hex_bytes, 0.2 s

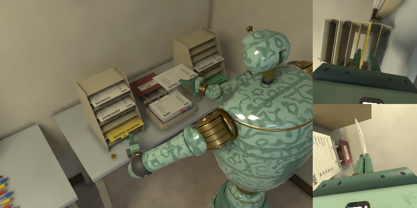R 77 982 1205, -83 5 56, -3 -100 4, 3. L -204 1167 982, -27 0 96, 1 100 1, 22. Base. Camera 2041, -4 69 73, 100 6 0

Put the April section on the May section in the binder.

8BF5E186B85C800824FF9800800800800800800CAE800800800
